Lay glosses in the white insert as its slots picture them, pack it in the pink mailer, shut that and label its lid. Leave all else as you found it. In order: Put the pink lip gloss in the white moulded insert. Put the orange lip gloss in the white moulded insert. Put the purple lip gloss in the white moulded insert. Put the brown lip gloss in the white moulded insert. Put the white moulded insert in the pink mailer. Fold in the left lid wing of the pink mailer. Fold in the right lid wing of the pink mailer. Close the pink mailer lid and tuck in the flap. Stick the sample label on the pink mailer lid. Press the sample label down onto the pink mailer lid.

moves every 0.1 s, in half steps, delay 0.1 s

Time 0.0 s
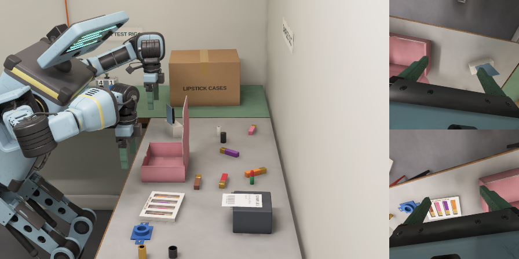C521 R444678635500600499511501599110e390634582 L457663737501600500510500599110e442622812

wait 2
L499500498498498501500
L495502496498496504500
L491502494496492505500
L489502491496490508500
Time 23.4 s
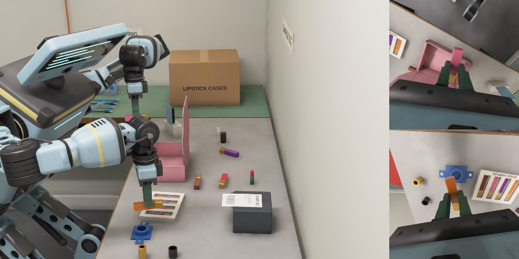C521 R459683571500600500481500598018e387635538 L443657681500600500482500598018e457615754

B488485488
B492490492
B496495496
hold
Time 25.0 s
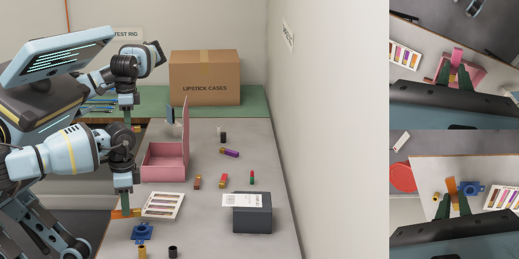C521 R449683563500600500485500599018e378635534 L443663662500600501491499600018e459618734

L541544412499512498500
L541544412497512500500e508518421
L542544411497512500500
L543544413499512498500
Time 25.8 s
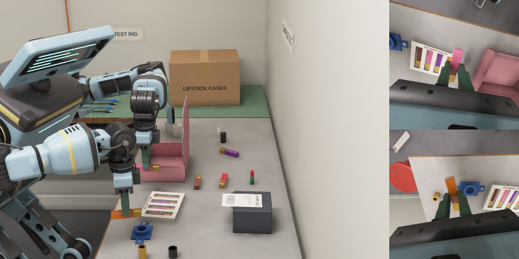C521 R449683563500600500485500599018e378635534 L461682625499600501508499600018e459630699

L535556428497512500500
L532556435497510500500
L522546452499508498500e478524449
L515530470
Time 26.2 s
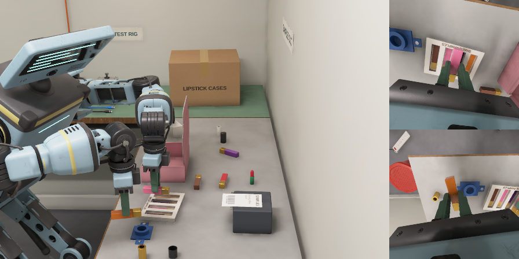C521 R449683563500600500485500599018e378635534 L468694610499600500516500599018e455638685

L508512484499502498500
hold
hold
hold
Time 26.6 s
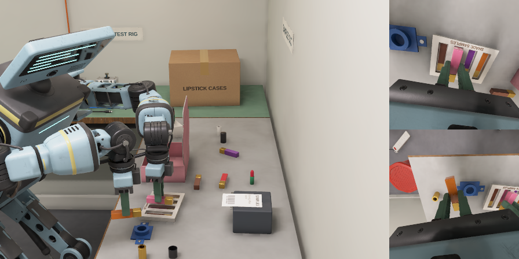C521 R449683563500600500485500599018e378635534 L470697607500600500517500599018e454639683

L504504502
L505510504
L505516504
L504520502
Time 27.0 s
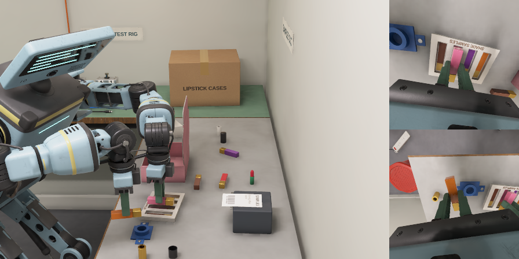C521 R449683563500600500485500599018e378635534 L470699608500600500517500599018e454640683

L503520500
L500518500
L500514500
L500510500
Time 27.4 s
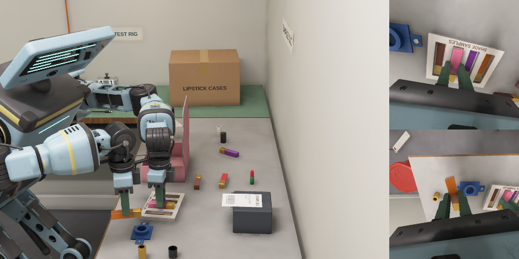C521 R449683563500600500485500599018e378635534 L471703608500600500517500599018e454643683

hold
hold
L500502500500502500510
L500502500500502500507
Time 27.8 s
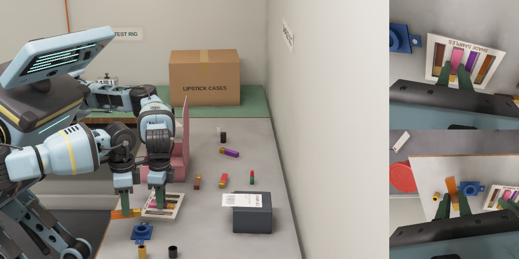C521 R449683563500600500485500599018e378635534 L471703608500600500518500598028e454643683

L500498500
L500490500
L501480502
L506466505
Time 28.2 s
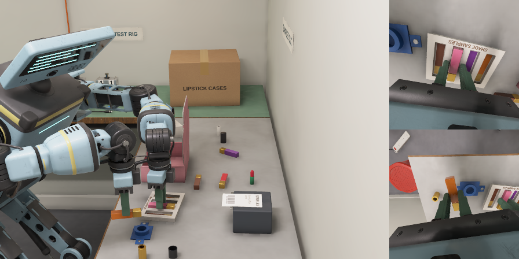C521 R449683563500600500485500599018e378635534 L471701608500600500518500598025e454642683

R501500502 L516452513500502500500
R505500514500502500500 L534444527500506500500
R512502531500504500500 L551440540500510500503e511468529
R521502557500508500500 L562440549501512502500e510466532
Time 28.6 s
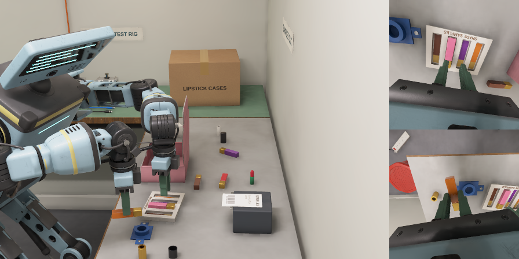C521 R450683566500600500486500599018e380635535 L477690613500600500522500598028e456636688

R530502577500512500500 L565440554501512502500
R535504591500512500500 L561442562500512500500
R537504597500512500500 L554444569500512500500
R535504598500514500500e561492558 L546448578500512500500
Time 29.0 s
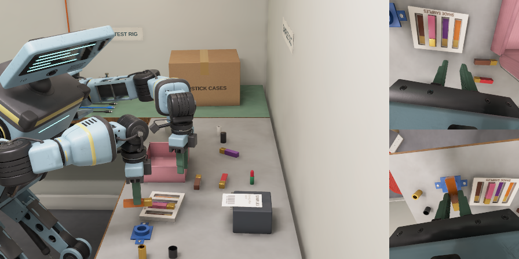C521 R457684584500600500495500600018e392634544 L490677627500600500531500595028e459631696

R535504598500514500500e560490563 L539452585500512500503
R537504597502514499500e556494565 L534454589500512500500
R536508595502514499500e553500568 L537458589500510500500
R534520589500512500500e548508567 L541468589500510500500
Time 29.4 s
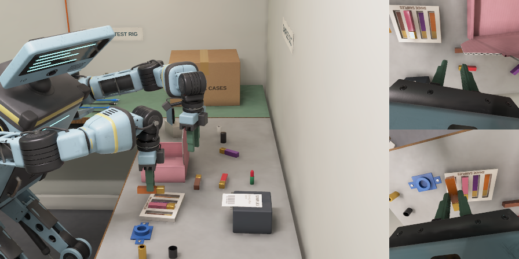C521 R465685605500600500506500600018e404633559 L498667646500600500539500592031e461626712

R531534581500512500500e544516565 L545480588501510502500e502488558
R528548574500512500500e535522559 L551490589501510502500
R524554564502512499500 L554496587500510500503
R519546548500510497500 L554506587500510500500
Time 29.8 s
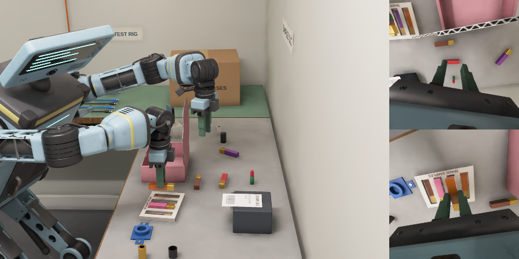C521 R471694621500600500514500599018e412638572 L509664665500600500546500589034e462625724

R512532531499506498500 L553514588500510500500
R505512514500502500500 L550520587500510500500
L544528586502512499500
L539538583502512499500
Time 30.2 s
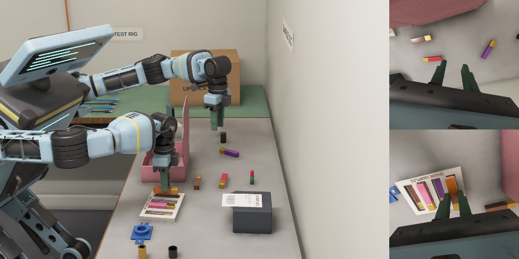C521 R473699625500600500517500598018e414640576 L519668684500600500553500585034e462629733

R500500500 L535546581500510500503
L530558580500510500500
L525564576500512500500
L521566571500512500500e495526541
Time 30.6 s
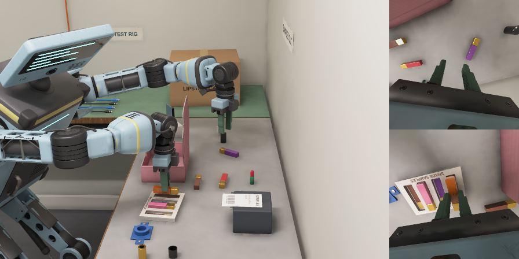C521 R473699625500600500517500599018e414640576 L526680701500600500560500580037e462636742

L519562565500510500500
L513546550500508500500
L509526530500506500500
L505514514
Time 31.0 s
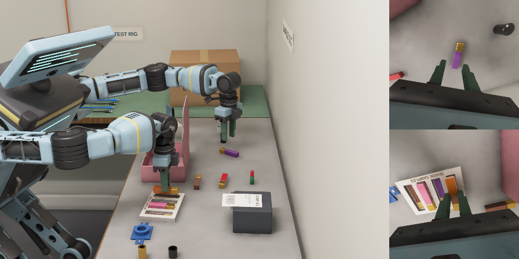C521 R473698625500600500517500599018e414641576 L529691712499600500565500576037e461640747

hold
L500500500
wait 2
R502502499
R503506500500502500500
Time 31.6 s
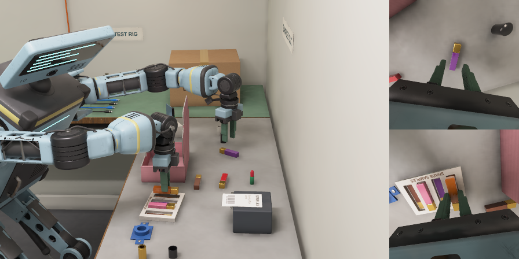C521 R473699625500600500517500599018e414641576 L529691712500600500565500576037e461640747

R503512500
R503516500
R500518500
R500516500
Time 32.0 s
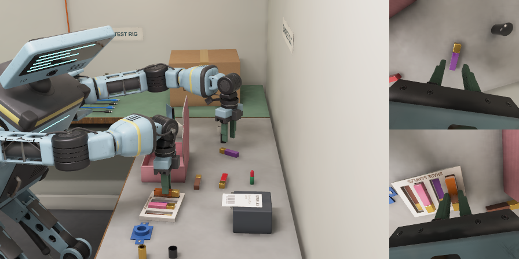C521 R473702625500600500518500598018e415643576 L529691712500600500565500576037e461640747

R500512500
R500508500e501498502
Re501496502
hold
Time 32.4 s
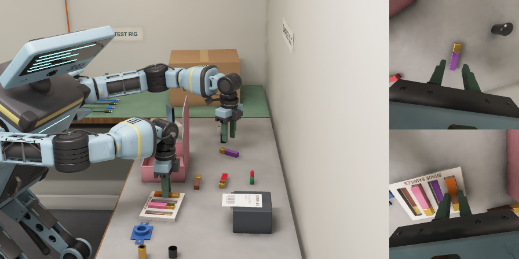C521 R473704625500600500518500598018e415643576 L529691712499600500565500576037e461640747

hold
hold
R500500500500500500510
R500500500500500500507
hold
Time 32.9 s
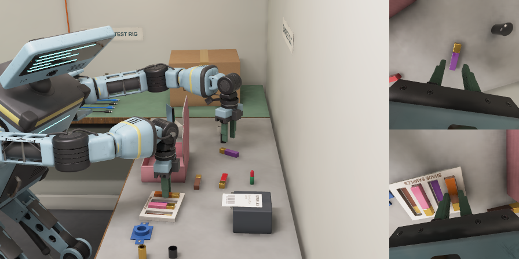C521 R473704625500600500518500598027e415643576 L529691712500600500565500576037e461640747

hold
R500496500 L500504500
R500488500 L501514502
R499472496500498500500 L501528502500498500500
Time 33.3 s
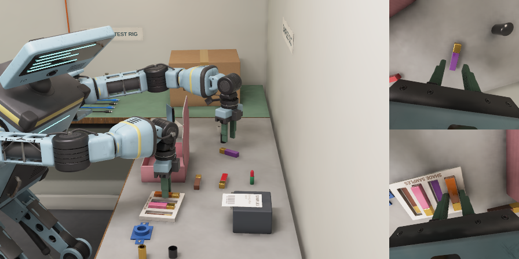C521 R473703625500600500518500598025e415642576 L529692712499600500565500576037e461641747

R499456488500492500500 L501542502500496500500
R498446470500480500503 L503546500499496498500
R496444449500464500500 L503542500
R494454426500454500500e472472451 L501532502
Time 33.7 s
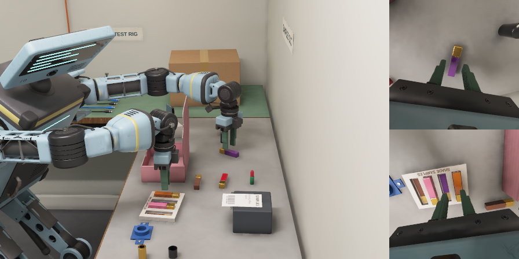C521 R473692619500600500503500600028e412638572 L530701713500600500563500577037e461645748

R492472410500448500500 L500520500
R493484400500444500503 L500510500500500500478
R491494398498442501500
R492496395497442500500
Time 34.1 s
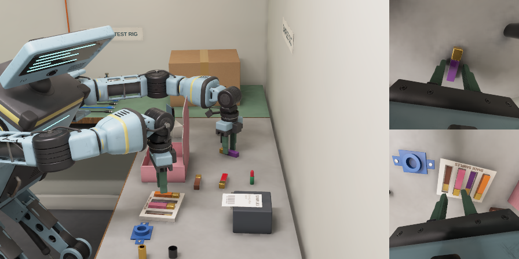C521 R471688599500600500463500593031e405636559 L530704713500600499563500577021e461646748

R492498395500442500500e461504449
R492498395500444500504e463500455
R492496395500444500500e468500462
R493496397497444500500e468506466 L500500500500500500496
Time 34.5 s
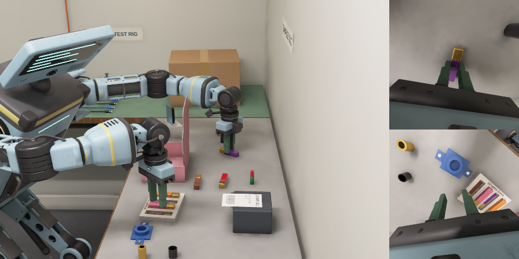C521 R469687576500600500428500570035e398637549 L530704713500600499563500577018e461646748

R492498403497446500500e472504471
R494498419500454500503e478498479
R495498442500468500500e482502486
R497498468499482498500
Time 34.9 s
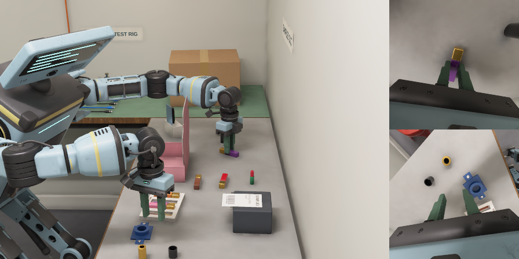C521 R468686559500600501410500543038e393637544 L530704713500600499563500577018e461646748

R499500488498492501500
R500500497
R501500502
hold
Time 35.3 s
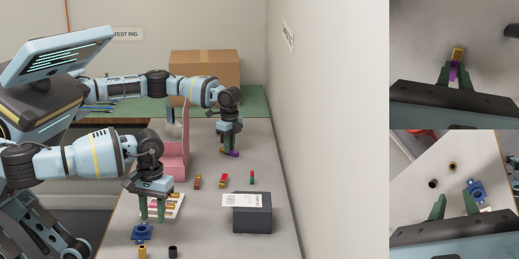C521 R468686557500600500408500539038e393638544 L530704713500600499563500577018e461646748

L500494500
L500484500
L498470497500502500500
L491452491500508500500
L477442482500522500500e497468510
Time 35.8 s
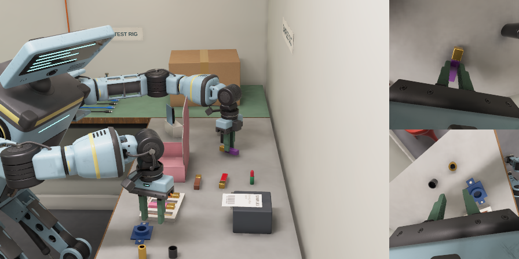C521 R468686557500600500408500540038e393638544 L529700712500600499564500577018e461644748

L462440468501540502500e492464513
L459440456501552502500
L463438445500556500500
L474434435498556501500
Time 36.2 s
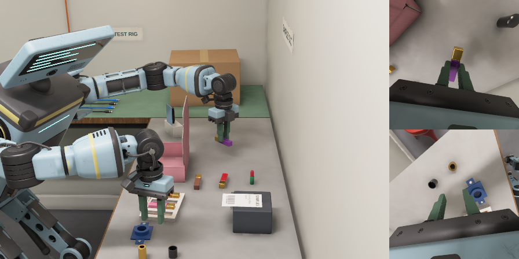C521 R468686557500600500408500540038e393638544 L522687705500600500585500553018e460637749

L482434427498556501500
L488442418500556500500
L491454411500554500500
L491470401500554500500e506478419
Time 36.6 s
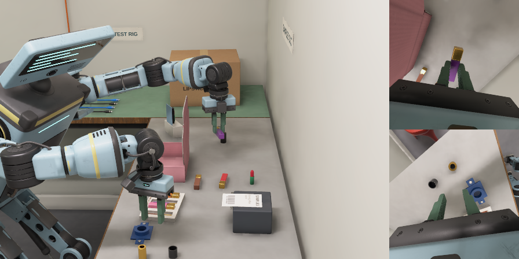C521 R468686557500600500408500540038e393638544 L518673688500600500599500514018e462632737

L489482395500554500500
L487490392500554500500
L483496394500554500500
L480498396500554500500
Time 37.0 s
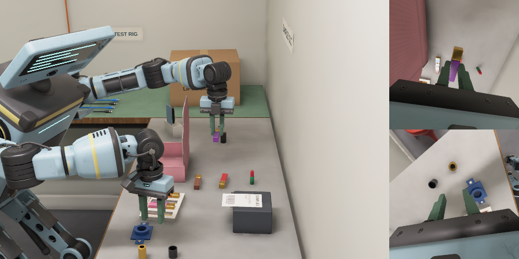C521 R468686557500600500408500540038e393638544 L516670666500600500597500474018e463630717

L473500399499552498500
L459506404497552500500e486496436
L446514413498554501500
L434520424500554500500
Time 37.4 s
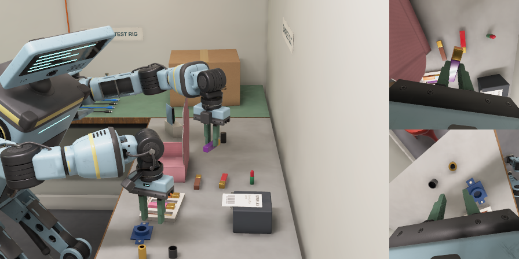C521 R468686557500600500408500540038e393638544 L508670644500600500579500438018e460630702

L426528430500556500500
L422532432498556501500
L421534434498556501500e495512472
L424542441500556500500e495512476
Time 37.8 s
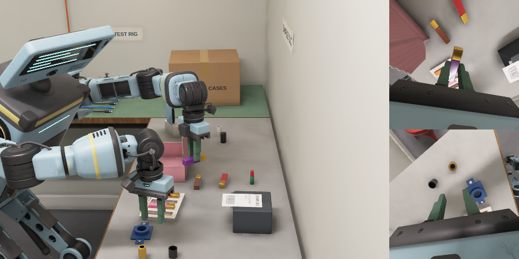C521 R468686557500600500408500540038e393638544 L493676629500600500547500412018e459633697

L429554452500558500500
L438566465500558503500
L444570473500558503500
L456562480498548501500
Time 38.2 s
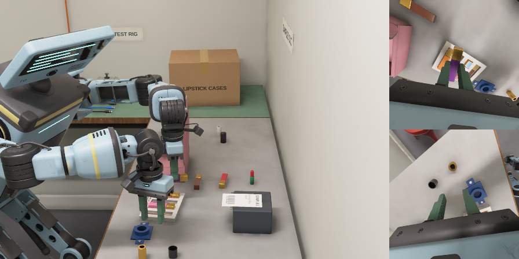C521 R468686557500600500408500540038e393638544 L478689619500600500505500400018e459640693

L469544488500534500500
L484524494500520500500
hold
L500502500
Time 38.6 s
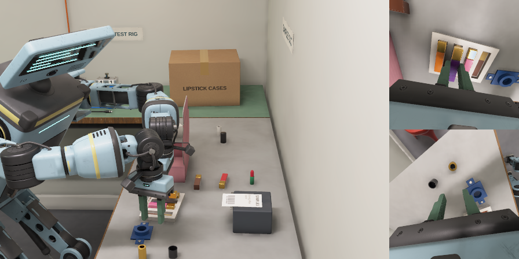C521 R468686557500600500408500540038e393638544 L472697617500600500482500402018e459643692

hold
hold
L500504500
L500508500
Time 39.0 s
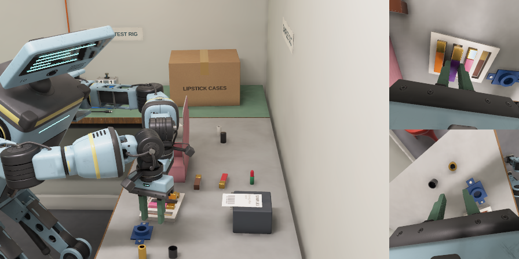C521 R468686557500600500408500540038e393638544 L473697617500600500483500401018e459644692

L500514500
L500518500
L500520500
L500518500
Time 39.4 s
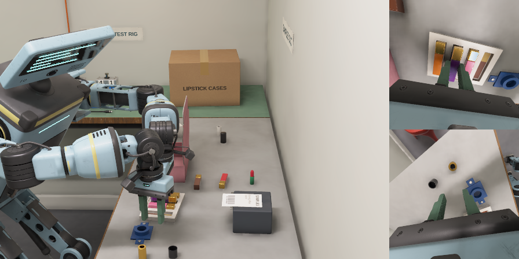C521 R468686557500600500408500540038e393638544 L473701617500600500483500401018e459646692

L501514502e500498500
L501510502e500496500
hold
hold
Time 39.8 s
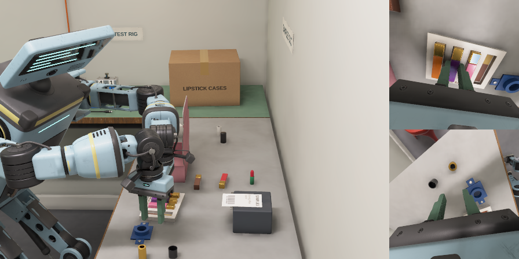C521 R468686557500600500408500540038e393638544 L473703617500600500483500401018e459645692

hold
L500502500500500500510
L500502500500500500507
hold
hold
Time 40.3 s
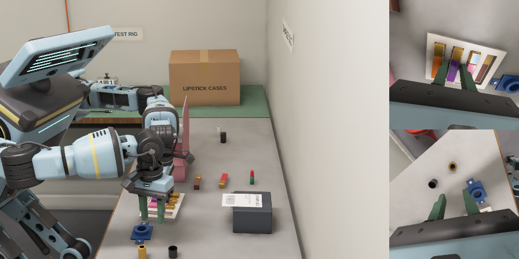C521 R468686557500600500408500540038e393638544 L473703617500600500483500401025e459646692

L500496500
L500488500
L500474503500498500500
L499456506500492500500
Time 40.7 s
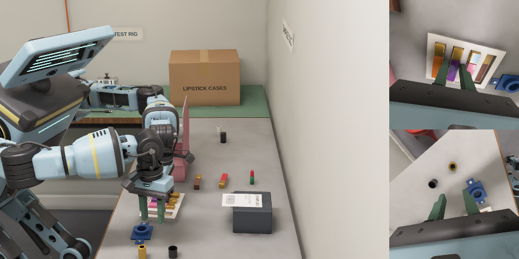C521 R468686557500600500408500540038e393638544 L473702617500600500483500401025e459644693

L499438516500480500500
L496428530500466500500
L495420541500454500500
Re500498500 L494416546500444500500e506448547
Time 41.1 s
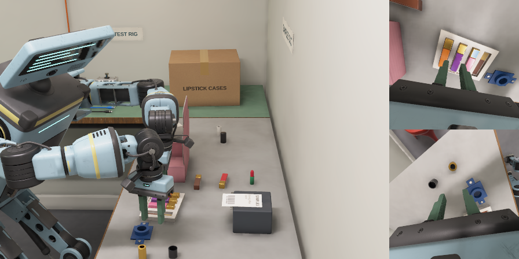C521 R468686557500600500408500540038e393638544 L472688622500600500502500400025e460637699

L493414549500442500503
L493416552500442500500
L492424557501440502500
L490440566501440502500
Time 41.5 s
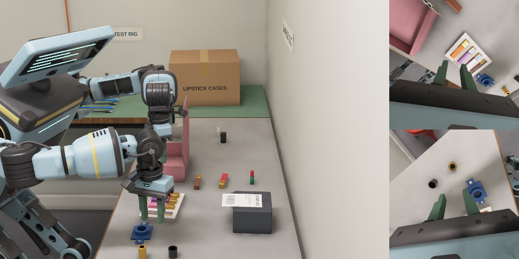C521 R468686557500600500408500540038e393637544 L470670632500600499543499410028e461627710

L491458577503442500500e499468572
L489474589502442499500
L487484593500442500500
L487490593501444502500
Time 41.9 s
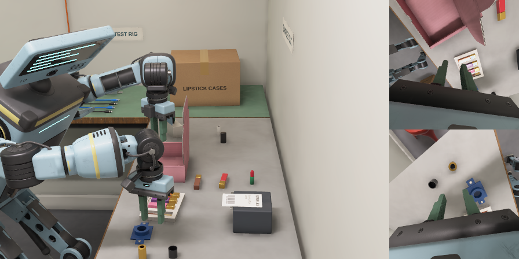C521 R468686557500600500408500540038e393638544 L468662650501600500578499437028e461622727

L488492577501454502500
L491496553501468502500
L496498530500482500500
hold
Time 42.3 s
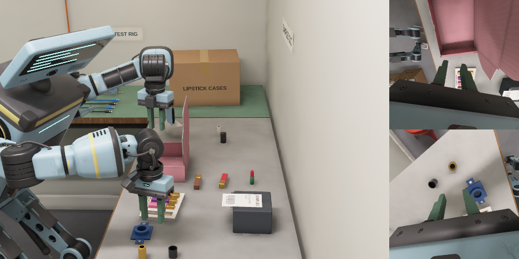C521 R468686557500600500408500540038e393638544 L465660664500600500593500463028e459623740

hold
hold
hold
B500501501
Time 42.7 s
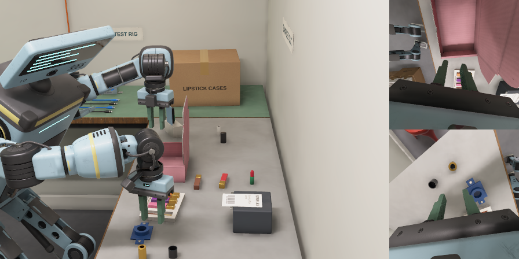C521 R468686557500600500408500540038e393638544 L465660665500600499593500464028e459623740

B496504510
B489509526
L498498504500500500500 B481515543
L497498507 B475520556
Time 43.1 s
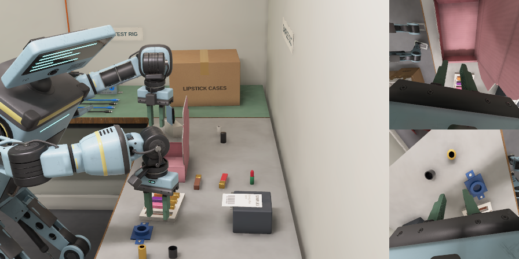C521 R473687571500600500406499533038e399638553 L463660678500600500596500471028e452623752

B471522563
B471522564
B475520558
B480516546
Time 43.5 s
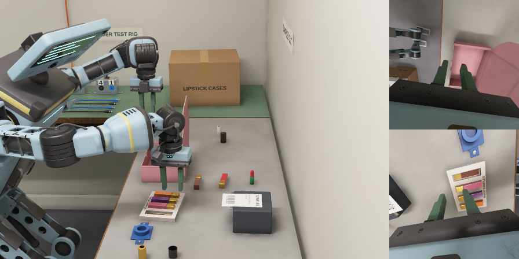C521 R481686610500600500401500515038e411638579 L451660714500600500599500489028e426623784

B487510529
B495504512
hold
hold
